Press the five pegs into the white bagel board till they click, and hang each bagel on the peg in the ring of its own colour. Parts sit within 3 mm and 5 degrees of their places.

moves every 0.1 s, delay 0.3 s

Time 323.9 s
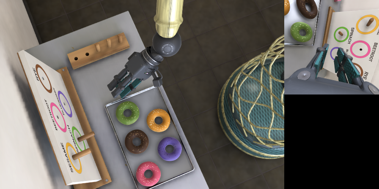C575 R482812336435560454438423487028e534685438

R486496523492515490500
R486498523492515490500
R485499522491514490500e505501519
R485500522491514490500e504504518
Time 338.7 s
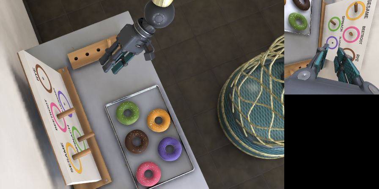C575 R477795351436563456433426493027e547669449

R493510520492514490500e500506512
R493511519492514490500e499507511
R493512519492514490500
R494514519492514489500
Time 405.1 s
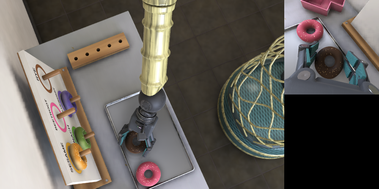C575 R495847294474582449410500544082e524711401

R500482505502495507500
R499488504501496505500
R500494502
hold
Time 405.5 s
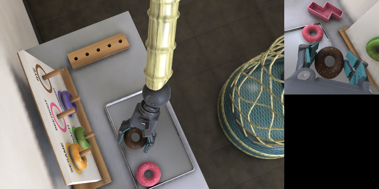C575 R495835296469580449407486535082e528699402

hold
hold
R500494503501498503500
R499487506502496506500
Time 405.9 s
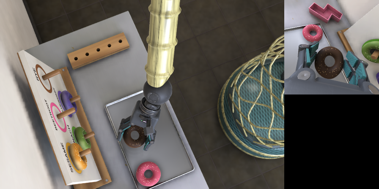C575 R495833297468579449407483533082e529697404

R498480511503493509500
R498476515504491511500e506481516
R497472519504490513500e507480522
R497472522504489514500
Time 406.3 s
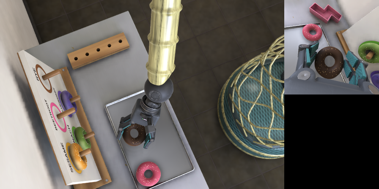C575 R495829299465578449407477528082e529694405

R496473524504489515500
R495475524504489515500
R494478526505489514500
R492479527505489514500e507489532
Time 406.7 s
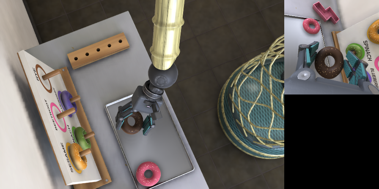C575 R494819306459575448409460514082e532686414

R491480528504488514500e506493537
R491482530504489514500e507495537
R490483530504489514500
R488484529504489514500
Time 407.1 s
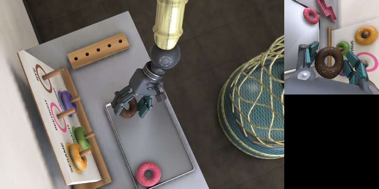C575 R491808319452568445421439494082e536679426

R486486529504489515500
R484488529504489515500
R481490528504489514500
R478490526504489514500e505514540
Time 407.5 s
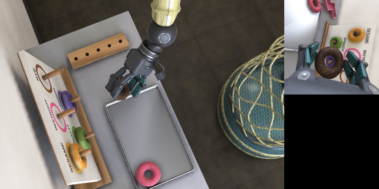C575 R486801332448560440439424477082e539678443

R475492524504489514500e503520539
R473495521504489514500e502524536
R470497515504489514500e499530531
R467499510504489515500
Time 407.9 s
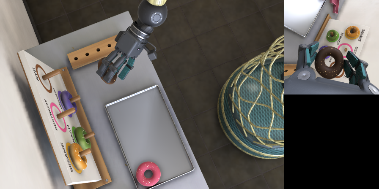C575 R479797343446554435458416465082e542681459

R466500504504489514500
R469502500504490513500
R473503496503492511500
R478503494501494508500
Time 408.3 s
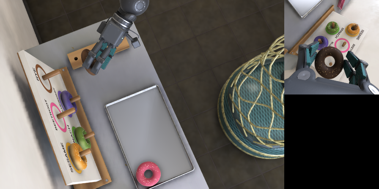C575 R466795350446547430484413454082e542693473

R483502494500497505500
R487501494500499502500
R490500493
R491501494
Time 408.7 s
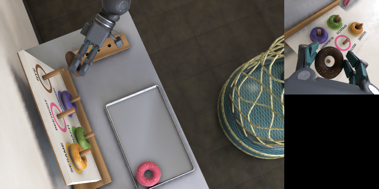C575 R452797349448542425505414449082e539708477

R494501496
hold
hold
hold
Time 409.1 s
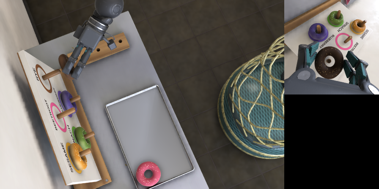C575 R448798347448541425506414449082e536713476

hold
hold
hold
hold
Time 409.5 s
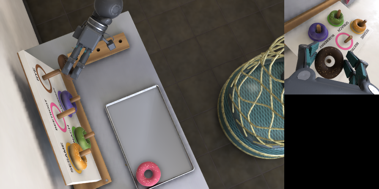C575 R447798347448541425506414449082e536714476

hold
R491500495500500501500
R481502491500501501500
R473505488
R470506487
R475506489
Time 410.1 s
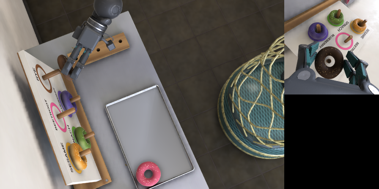C575 R447798347448541425506414449082e536714475

R482505492
R490503496
R497501498500501501515
R499500499
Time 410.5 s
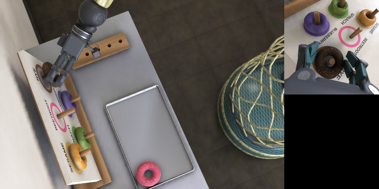C575 R435800342448541425506414449082e531724469

hold
hold
hold
R501499499
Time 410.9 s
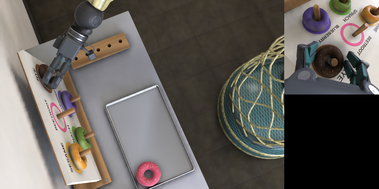C575 R431801340447541426506414449093e530726468

hold
hold
hold
hold
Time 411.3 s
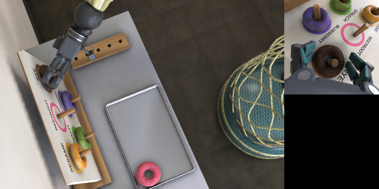C575 R431801340447541426506414449097e530726467

hold
R510498504
R521496508500500500495
R532492512500501498500e511471513
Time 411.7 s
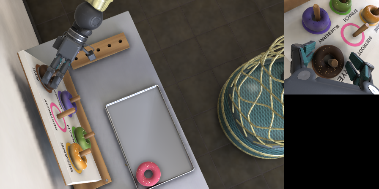C575 R431801340447541426506414449097e530726467

R541492514499502496500e514461512
R545493509498505491500e513451500
R545494502498508487500e512445488
R543496493498509484500e509445474
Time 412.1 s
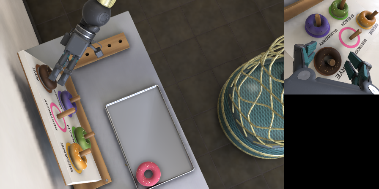C575 R439800343447541426505414449092e533718471

R542497485498510483500e507449465
R538499477498510483500
R535502471498510484500
R531505466498510483500
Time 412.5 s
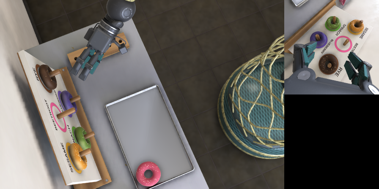C575 R458798345447547429485413453092e537697467

R527505463498510484500
R525507461498510484500
R523508461497510484500e500487450
R521510460497510484500e500492453
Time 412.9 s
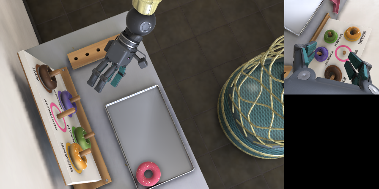C575 R473798333449557435458418461092e539681448

R519512460497510484500e501494451
R518512460497510484500e501497452
R518513460497510484500e502500454
R516516461497510484500e502504454
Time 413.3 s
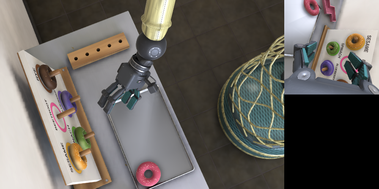C575 R482801319454564439437428472092e539675426

R516518462497510484500e502507455
R515519462497510484500e501509458
R515521462497510484500e501512459
R515523464497510484500
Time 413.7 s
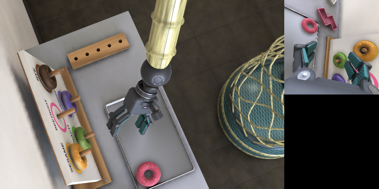C575 R490808299462573443416447488092e539675405

R515525466497510485500
R515528468497510485500
R515530470497509485500
R515531474497509485500
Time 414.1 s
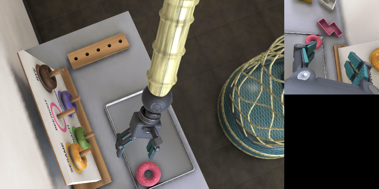C575 R496816285471578444406466502092e540680387

R513531479497508487500
R510526486498505492500
R507519492499502497500
R505510496
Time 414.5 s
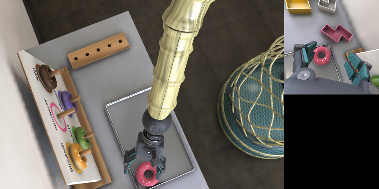C575 R503831270483581444402492519092e539690373

hold
R500500500500500500500
hold
hold
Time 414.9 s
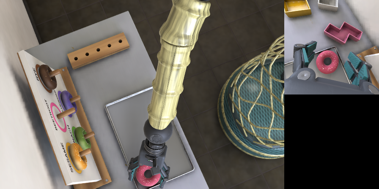C575 R506839265486581443403500524092e537699369

hold
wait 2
R501508500
R501516501
R500523501
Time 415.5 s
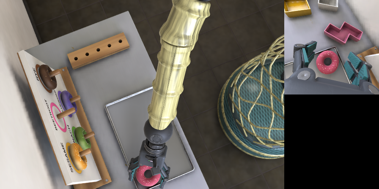C575 R506839265486581443403500524092e537699369

R499524501
R500521500
R501515500
R501507500
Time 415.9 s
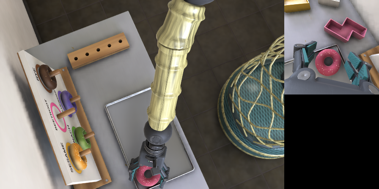C575 R506847266486581443403500524092e535704370

R501502500
hold
R500499500500500500488
hold
